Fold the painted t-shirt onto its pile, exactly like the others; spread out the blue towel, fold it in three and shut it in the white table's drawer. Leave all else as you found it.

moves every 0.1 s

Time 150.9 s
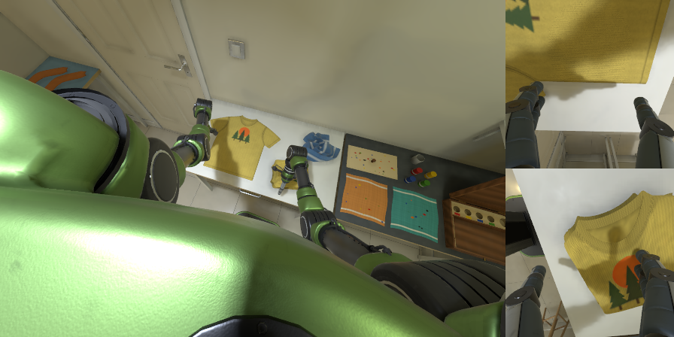C568 R546734324500600500536500593126t500425646i512574647m488574647e557650258 L433728386500600500464500407126t500575645i512426647m488426647e449637324 E522569

R500499499 L501499499
B501503500
B502510500
L500499499 B505520500
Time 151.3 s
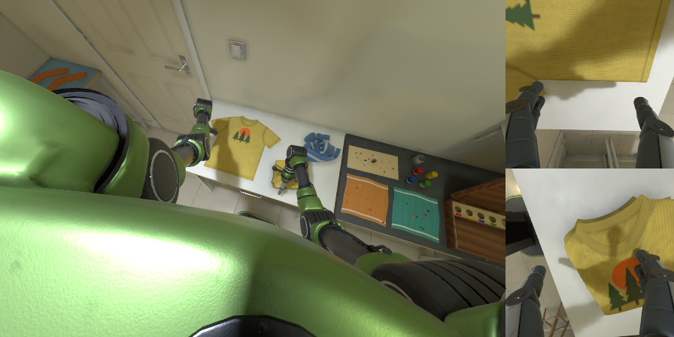C568 R545734324500600500536500593126t500425646i512574647m488574647e555650259 L433728387500600500464500407126t500575645i512426647m488426647e447636325 E522569

R499500500 B508531500
B510540500
B511548500
B513554500
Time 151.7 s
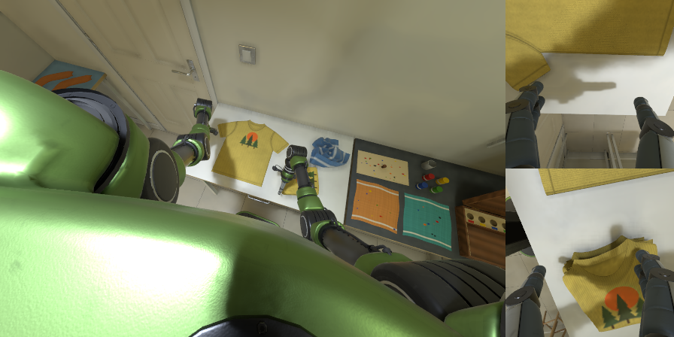C568 R546734324500600500536500593126t500425646i512574647m488574647e556649259 L433728387500600500464500407126t500575645i512426647m488426647e448636325 E522569

B514558500
B515560500
B515560501
B515559501
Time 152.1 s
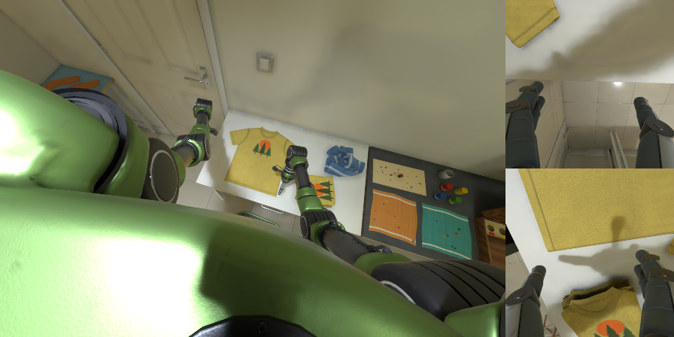C568 R546734324500600500536500593126t500425646i512574647m488574647e559650256 L433728386500600500464500407126t500575645i512426647m488426647e452636322 E522569

B514556500
B512551500
B511545500
B509537500
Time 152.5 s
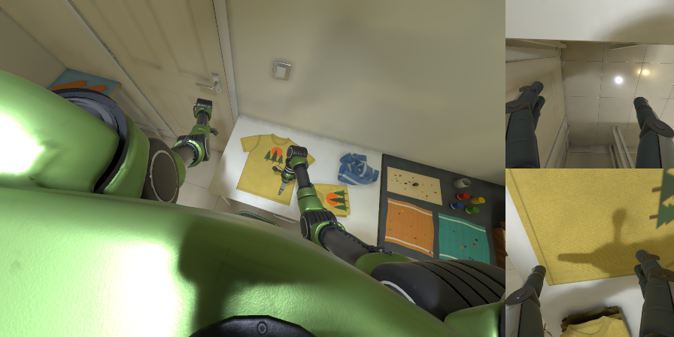C569 R547734323500600500537500593126t500425646i512574647m488574647e558650257 L434728386500600500464500407126t500575645i512426647m488426647e450637323 E522569

L502497497 B507528500
B504517500
hold
hold
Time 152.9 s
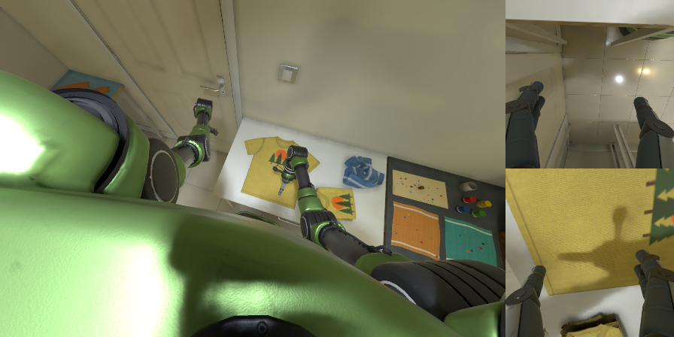C569 R548734323500600500537500593126t500425646i512574647m488574647e558650257 L435728385500600500464500407126t500575645i512426647m488426647e451637322 E522569

hold
hold
hold
hold
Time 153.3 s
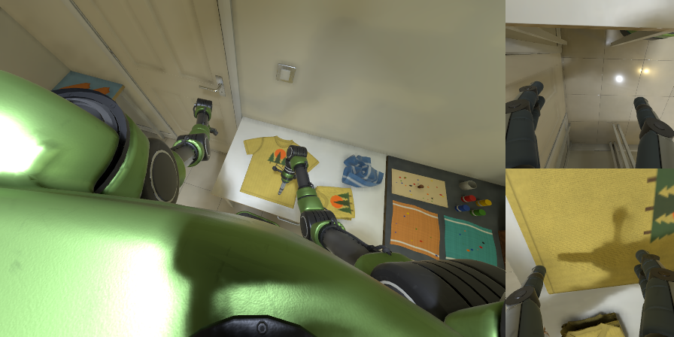C568 R546734324500600500536500593126t500425646i512574647m488574647e556650259 L433728386500600500463500407126t500575645i512426647m488426647e448636325 E522569

hold
hold
hold
hold
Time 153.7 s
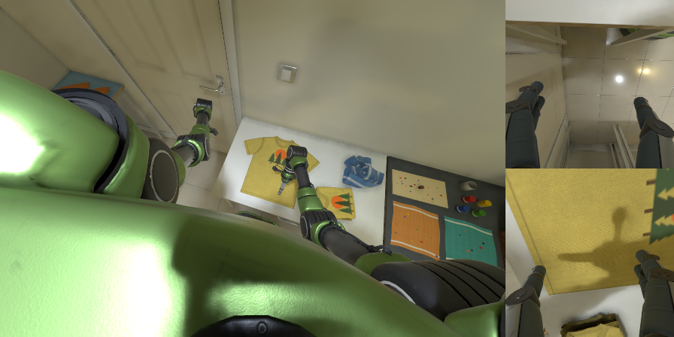C569 R546734323500600500536500593126t500425646i512574647m488574647e557650258 L433728386500600500464500407126t500575645i512426647m488426647e449636324 E522569

E491499
E468496
E440492
E421489
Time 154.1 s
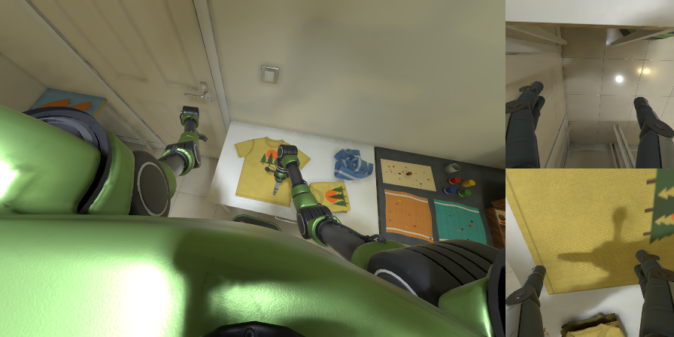C567 R534734329500600500523500597126t500425646i512574647m488574647e553650266 L413728374500600500477500403126t500575645i512426647m488426647e437637315 E513568

E423489
E446493
hold
hold
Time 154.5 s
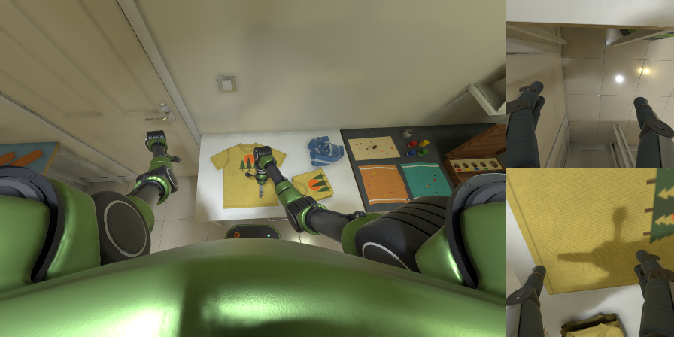C566 R513734333500600500500500600126t500425646i512574647m488574647e546650276 L384729350500600500500500400126t500575645i512426647m488426647e421637298 E500566

hold
hold
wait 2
R500499502501501500500t500504500i500496500m500496500 L502499501501499501500t500496500i500504500m500504500
R499498504501502500500t500512500i500488500m500488500 L505499503502498502500t500488500i500512500m500512500
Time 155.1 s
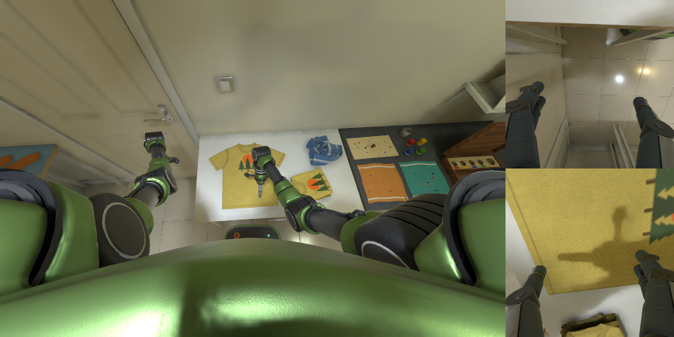C566 R512734334500600500500500600126t500427646i512571647m488571647e546650276 L384729350500600500501500400126t500573646i512428647m488428647e421637298 E500566

R496496510502504499500 L509500507504495504500t500488500i500512500m500512500
R494494515503507499500t500511499i500489499m500489499 L513500510506492506500t500489500i500511500m500511500
R492491522504510498500t500511499i500490499m500490499 L519500514509489507500t500489500i500511500m500511500
R490489527505512498500t500511500i500489500m500489500 L523499516511486509500t500489500i500511500m500511500
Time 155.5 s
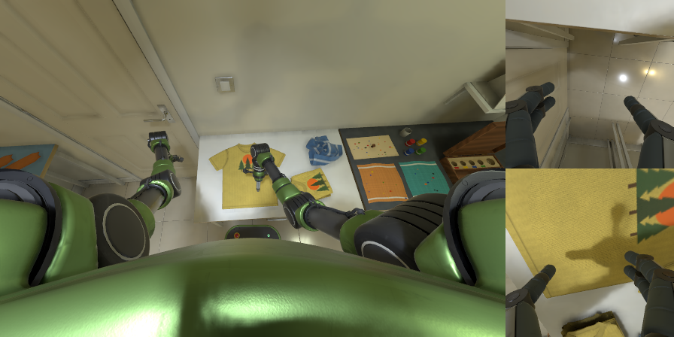C566 R510733339502600503507497600097t500442645i512556646m488556646e544649279 L387729354493600507509507401098t500558646i512443647m488443647e424639296 E500566

R488487530506514498500t500512500i500488500m500488500 L527497517512483509500t500489500i500511500m500511500
R487486531506515498500t500513500i500487500m500487500 L530495516513482509500t500489500i500511500m500511500
R487485532506516499500t500512500i500488500m500488500 L532493514513481507500t500489500i500511500m500511500
R487484531505516499500t500512500i500488500m500488500 L533491511513481506500t500489500i500511500m500511500
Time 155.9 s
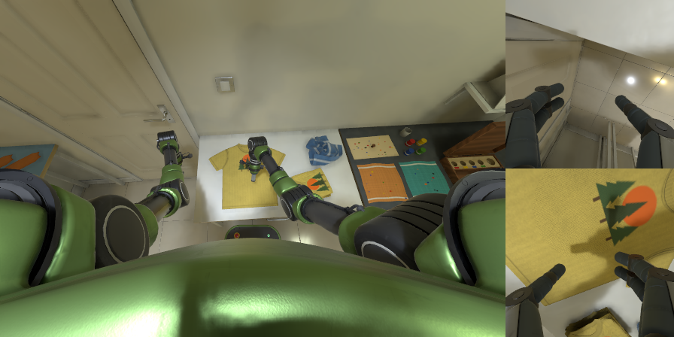C566 R505728349505599509523490597069t500457645i512542646m488542646e541646285 L396728359481597517527522406071t500545646i512456647m488456647e431644289 E500566

R486483531505516499500t500501500i500499500m500499500 L534490508512481505500t500489500i500512500m500512500
R487482530505516499500t500508499i500494499m500494499 L535488504512481504500t500497500i500502500m500502500
R486482529505516499500t500503500i500497500m500497500 L535487501511481503500t500488498i500510499m500510499
R486481529504517500500t500505500i500495500m500495500 L536486498511481502500t500499500i500501500m500501500
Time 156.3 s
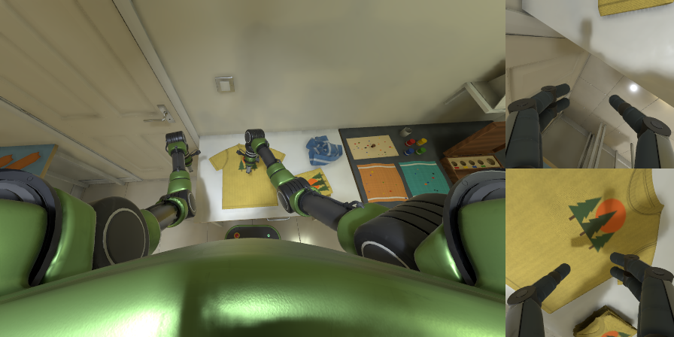C566 R501723359508599513540485591056t500463645i512537646m488537646e539643291 L406724361472593524544535417052t500535645i512465647m488465647e437648281 E500566

R486480528504517500500t500503500i500498500m500498500 L537485495510480501500t500489498i500509499m500509499
R486479527503517501500t500514498i500490499m500490499 L538484492509480499500t500501500i500501500m500501500
R487479526503517501500t500502500i500498500m500498500 L539483489509480498500
R487478526502517501500t500506499i500494500m500494500 L539482486508481497500
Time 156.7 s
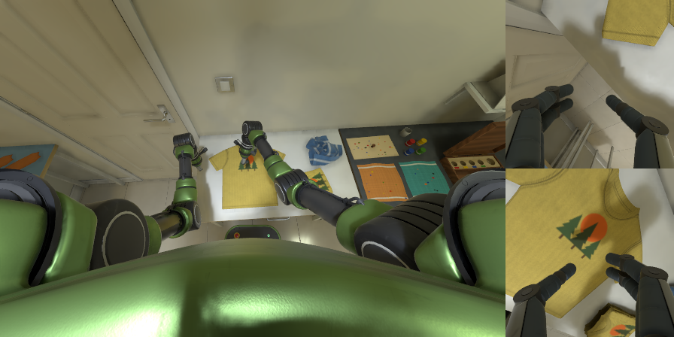C566 R497718367510598514554483582042t500471644i512531646m488531646e536639297 L417720360467591527559542431047t500532645i512468646m488468646e442652273 E500566

R486478525502517501500t500494501i500502501m500502501 L539481483507481496500
R486477524502517501500 L539479480507481495500i500499500m500499500
R485477523502517502500 L540479478506481494500
R485476522501517502500 L540478475505482493500
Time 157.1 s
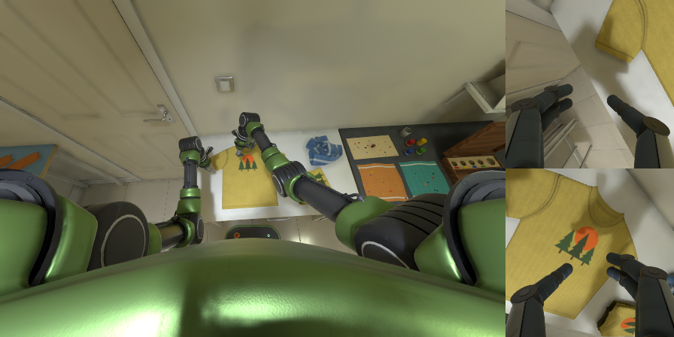C566 R492710376512598514570482569049t500466645i512532647m488532647e533635302 L430713354466590527575543450050t500534645i512467646m488467646e445654262 E500566

R485475522501517503500 L541477472504482492500
R485475521500517503500 L541476470503482492500
R485474520500517503500 L541476467502482491500
R485473520500517503500 L540475465501483490500
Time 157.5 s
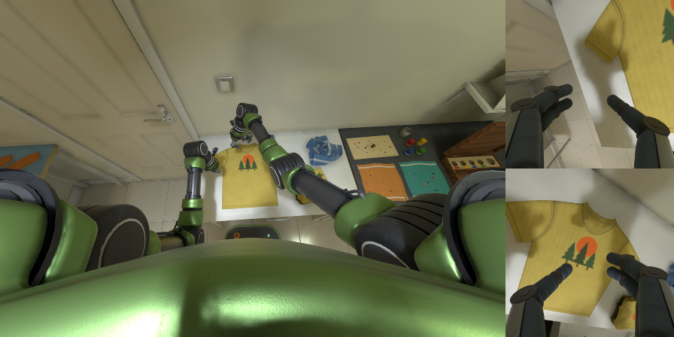C566 R487702383512599511582484554050t500466645i512532647m488532647e531630308 L443706344469592523587537468050t500534645i512467646m488467646e447655252 E500566

R484473519499517504500 L540474462499484489500
R484473518499517504500 L540472460498484489500
R483472518499517504500 L539471457497485488500
R483472517498517504500 L539470456497485488500
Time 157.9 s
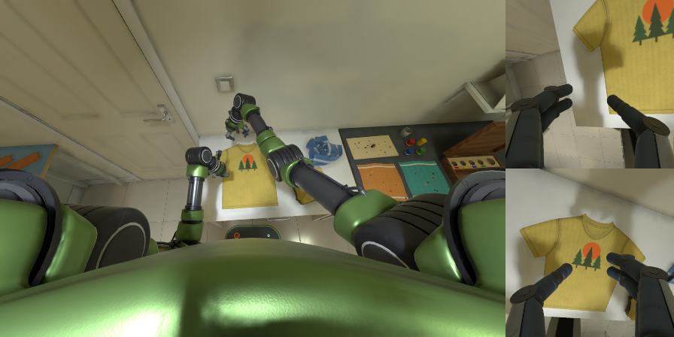C566 R481694389510599508592488538050t500466645i512532647m488532647e528625313 L456697332477596517595526483050t500534645i512467646m488467646e446654242 E500566

R483470517498517505500 L538468453496486487500
R483470516498517505500 L537467451495486487500
R483470515497517506500 L535466450493487487500
R483471514497516506500 L533465450492488487500
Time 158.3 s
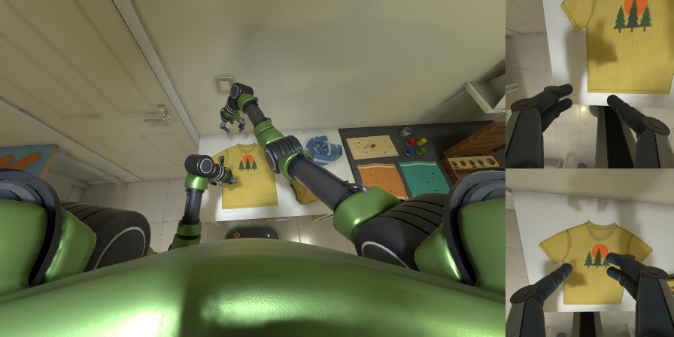C566 R475685394505600504598494521050t500466645i512532647m488532647e526619317 L467687317488599509599512497050t500534645i512467646m488467646e444653231 E500566

R485473512497514505500 L529468454492490488500
R487477510498512505500 L524472460493492490500
R491482507499509504500 L518479469495495493500
R494488504499506503500 L512485478496496495500
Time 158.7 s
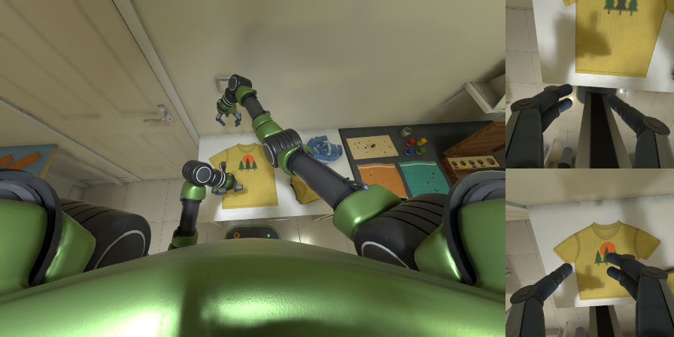C566 R471679398501600501600499508050t500466645i512532647m488532647e525614320 L475679305498600502600502505050t500534645i512467646m488467646e441651224 E500566

L507491487
hold
R500498499
hold
hold
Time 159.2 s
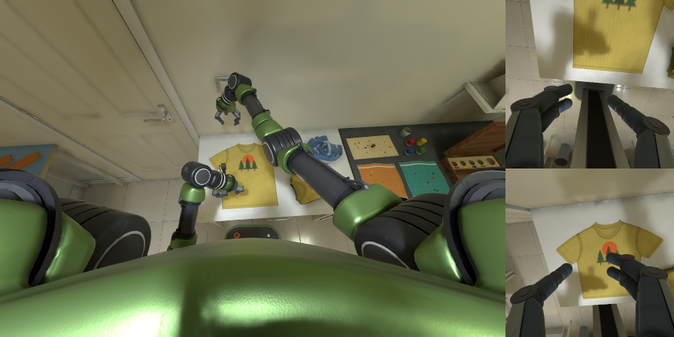C566 R470677398500600500600500506050t500466645i512532647m488532647e524613321 L476677303500600500600500506050t500534645i512467646m488467646e441650222 E500566

hold
hold
R502498497 L501500498
hold
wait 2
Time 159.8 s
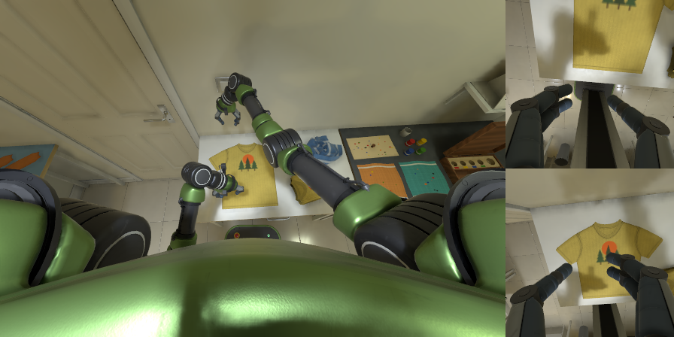C566 R470677398500600500600500506050t500466645i512532647m488532647e525614320 L476677303500600500600500506050t500534645i512467646m488467646e440650222 E500566

R501499498 L501499499
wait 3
R501501499 L501502498
R501506499e499504501 L501506498e500507501
R501512499e499511501 L501512498e501514501
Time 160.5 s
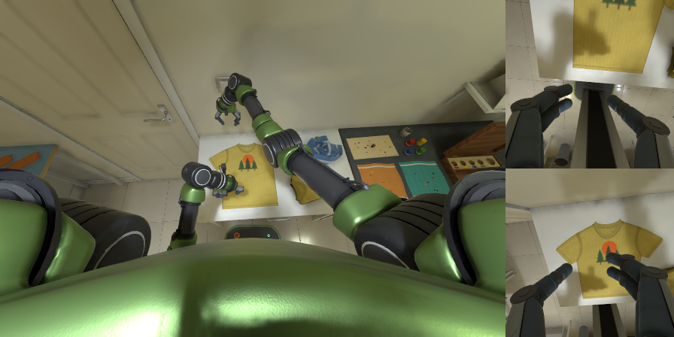C566 R470677398500600500600500506050t500466645i512532647m488532647e525614320 L476678302500600500600500506050t500534645i512467646m488467646e440650222 E500566

R501518498e500519501 L501519499e501522502
R501524499e500523501 L501524500e501526502
R501530499e499525501 L501530500e500527500
R501533499e499525502 L501533499e500528499
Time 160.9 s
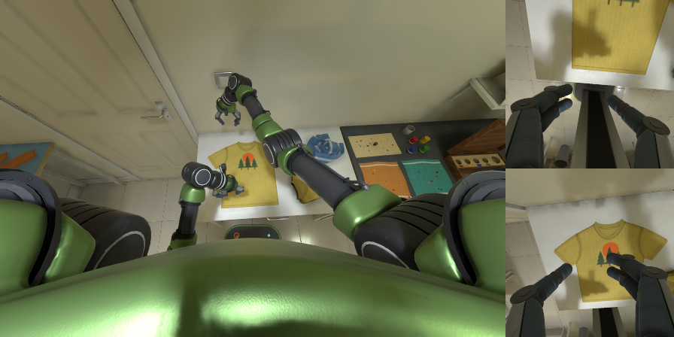C566 R470678398500600500600500506050t500466645i512532647m488532647e525614320 L476678303500600500600500506050t500534645i512467646m488467646e440650222 E500566

R501531499e499526501 L501532499e500528500
R501528498e499526501 L501530498e500529500
R501527498e499527501 L501528499e501529501
R501528498e499527501 L501528499e501529501
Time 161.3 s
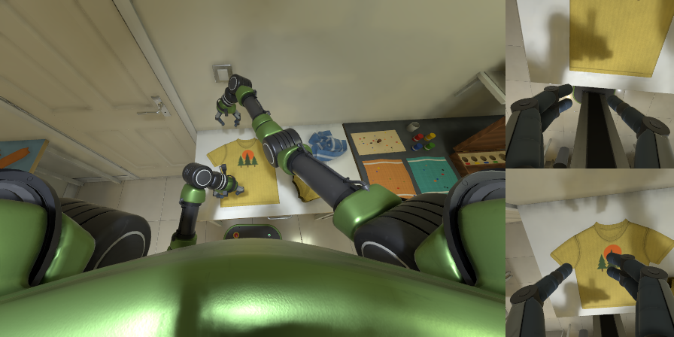C566 R471679398500600500600500506050t500466645i512532647m488532647e525614320 L476679303500600500600500506050t500534645i512467646m488467646e440650221 E500566

R501527499e499527501 L501527499e501529502
R501527499e499527501 L500528499e501529501
R501528499e499526501 L500529499e501529501
R501527499e499526501 L500528499e501529501
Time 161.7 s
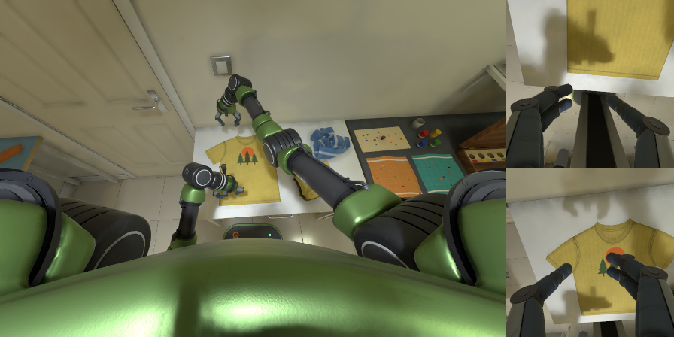C566 R470679398500600500600500506050t500466645i512532647m488532647e525614320 L476679303500600500600500506050t500534645i512467646m488467646e440650221 E500566

R501527498e499527501 L501527499e501529502
R501527499e499527501 L501527499e500529502
R501528498e499527501 L501528499e500529501
R501526499e499526501 L501527499e500529501
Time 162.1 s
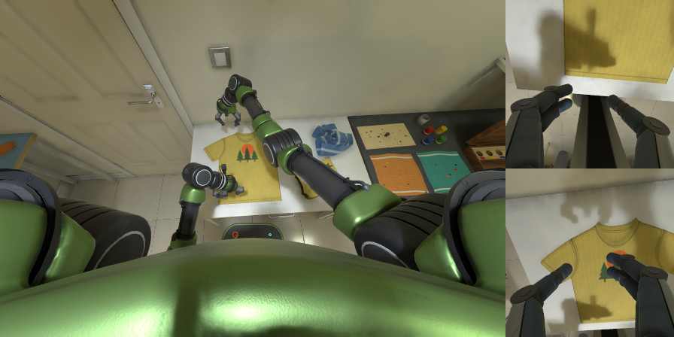C566 R471679398500600500600500506050t500466645i512532647m488532647e525614320 L476679303500600500600500506050t500534645i512467646m488467646e440650221 E500566

R501526499e499526501 L501527499e501529501
R501527499e499526501 L501528499e501529501
R501527499e499527501 L501527499e501529501
R501528499e499527501 L501528499e501529501
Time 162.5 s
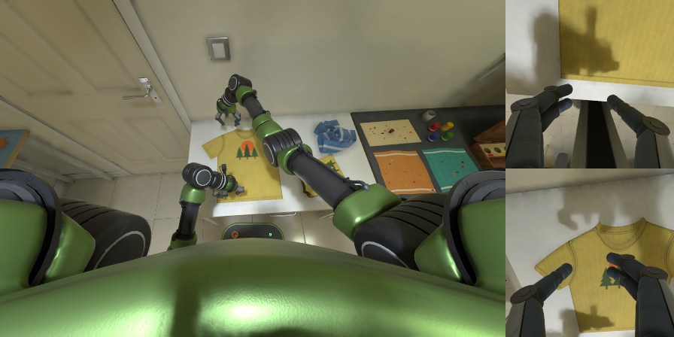C566 R471679398500600500600500506050t500466645i512532647m488532647e525614321 L476679303500600500600500506050t500534645i512467646m488467646e440650221 E500566

R500527499e499527501 L501528499e501529501
R500527498e499527501 L501528499e501529501
R500525498e499527501 L500526499e501529502
R501522498e500528500 L500522499e501529503
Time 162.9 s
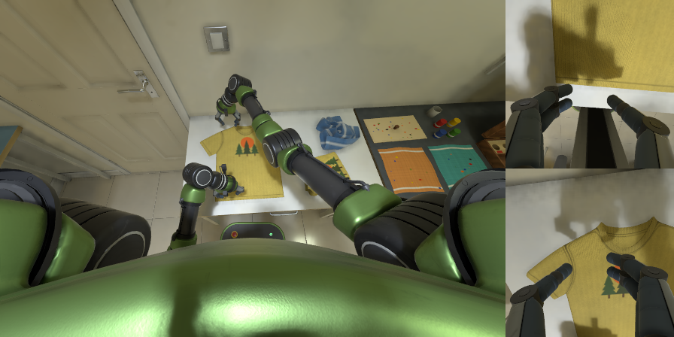C566 R470679398500600500600500506050t500466645i512532647m488532647e525614320 L476679303500600500600500506050t500534645i512467646m488467646e440650221 E500566

R501517499e500524500 L500517499e501525504
R501510499e500515501 L501511499e501517503
L501505499
hold
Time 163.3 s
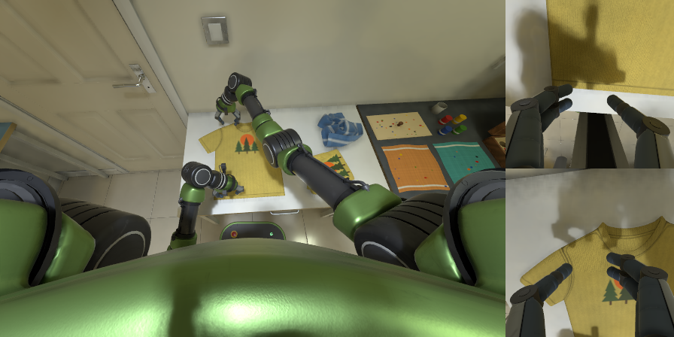C566 R470677398500600500600500506050t500466645i512532647m488532647e525614320 L476677303500600500600500507050t500534645i512467646m488467646e440650222 E500566

hold
R501501499
R501503500 L500504500
R500507501 L500507502
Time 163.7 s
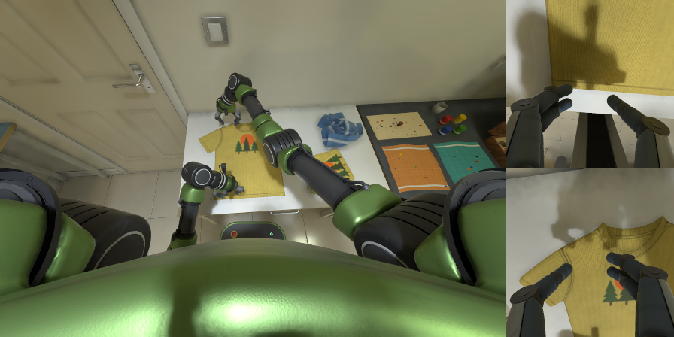C566 R470678398500600500600500506050t500466645i512532647m488532647e525614320 L476678303500600500600500506050t500534645i512467646m488467646e440650222 E500566

R499514503 L499514504
R498520505 L499520506
R498523505500500499500 L499524506
R499522504 L499524505
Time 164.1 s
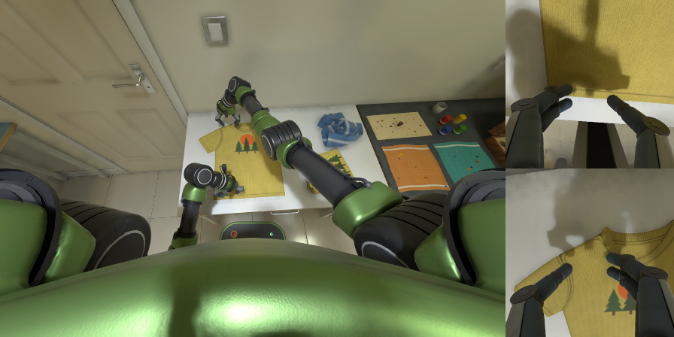C566 R470684400500600500600500506050t500466645i512532647m488532647e523609324 L476684305500600500600500506050t500534645i512467646m488467646e441650222 E500566

R500515501 L500521503
L500517501
hold
L501505499
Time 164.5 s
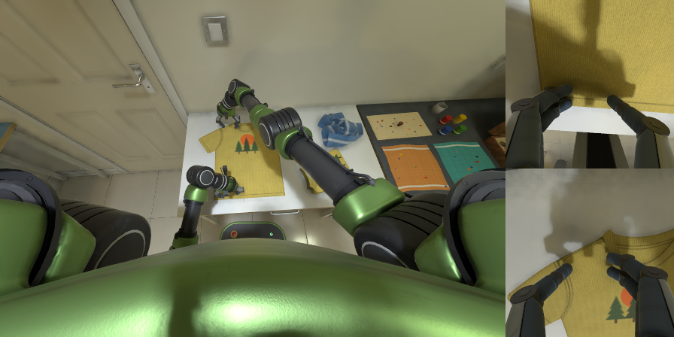C566 R470687400501600500600499506050t500466645i512532647m488532647e521600328 L476689305500600500600500506050t500534645i512467646m488467646e441650221 E500566

L501502499
hold
hold
hold
Re501505498
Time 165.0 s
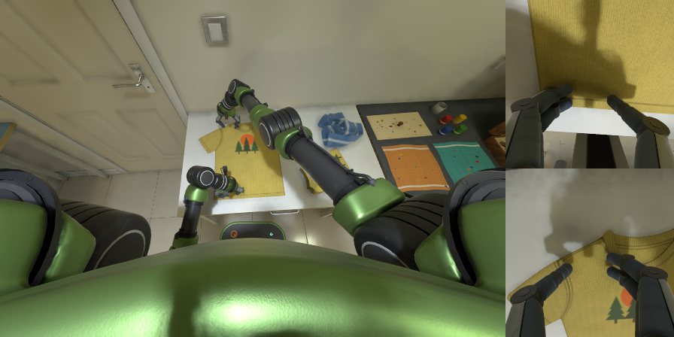C566 R469687400501600500600499506050t500466645i512532647m488532647e521600328 L476689305500600500600500506050t500534645i512467646m488467646e441650221 E500566

R501498498e503514495 L501499499
Re504524493 Le501508503
Re504530492 Le501513504
R501499498e504529493 Le501515505
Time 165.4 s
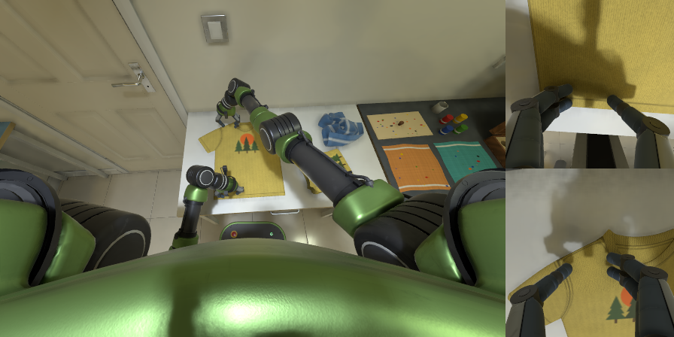C566 R469685400501600500600499506050t500466645i512532647m488532647e522604326 L476687305500600500600500507050t500534645i512467646m488467646e441650221 E500566

Re503524495 Le501514505
hold
hold
L500500499
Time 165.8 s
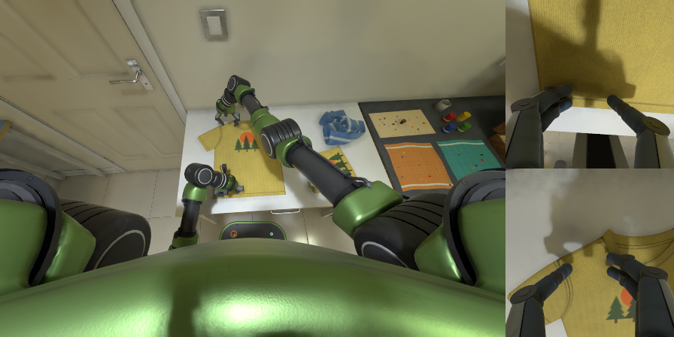C566 R469682400500600500600500506050t500466645i512532647m488532647e523607324 L476684305500600500600500506050t500534645i512467646m488467646e441650222 E500566

hold
hold
R501502499 L500501499
R501504499
R501506499 L501502499
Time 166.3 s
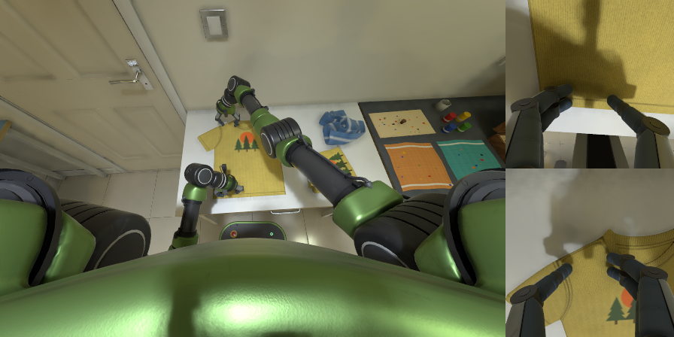C566 R470683400501600500600499506050t500466645i512532647m488532647e523607325 L476684305500600500600500506050t500534645i512467646m488467646e441650222 E500566

R501506500 L501502500
R501506500500500501500 L501503499
R501506500 L500503500
R501504499
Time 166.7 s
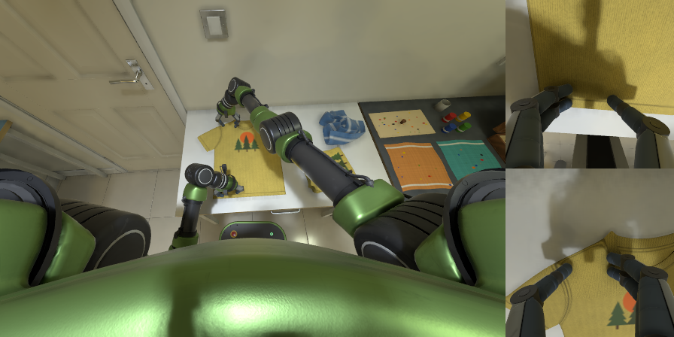C566 R469685401500600500600500506050t500466645i512533647m488533647e522603327 L476685306500600500600500506050t500534645i512467646m488467646e441650222 E500566

Lt500500501
R501502498
Ri500501500m500501500
Li500499501m500499501
hold
Rt500504500i500496500m500496500 Lt500496500i500503501m500503501
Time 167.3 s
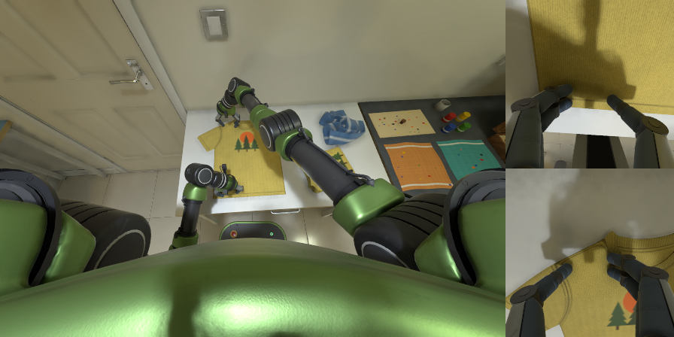C566 R469685401500600500600500506050t500466645i512533646m488533646e521601328 L475685306500600500600500506050t500534646i512467647m488467647e441650223 E500566

Rt500505500i500495500m500495500 Lt500495500i500505500m500505500
Lt500495500
Rt500504500i500495500m500495500 Lt500498500i500501500m500502500
Rt500510498i500493499m500493499 Lt500489497i500508498m500508498
